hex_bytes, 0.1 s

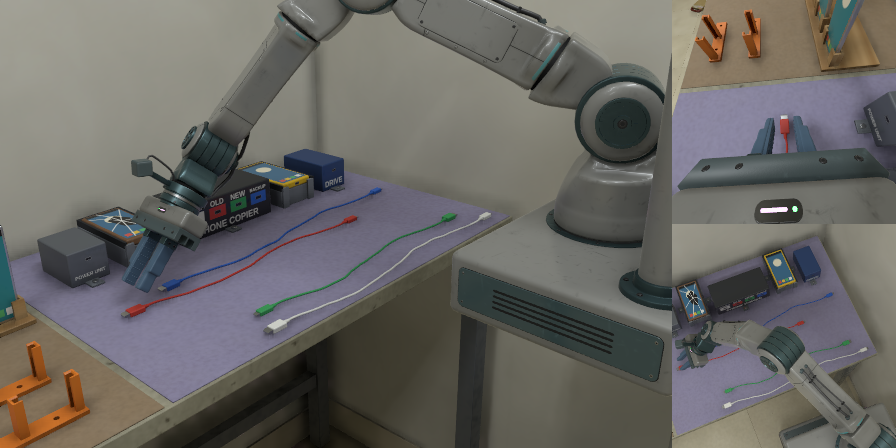R -305 485 965, -47 73 -50, -73 0 68, 27. Camera 537, -1 38 92, 100 2 0

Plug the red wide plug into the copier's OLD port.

7CD7F88527F8800809C22
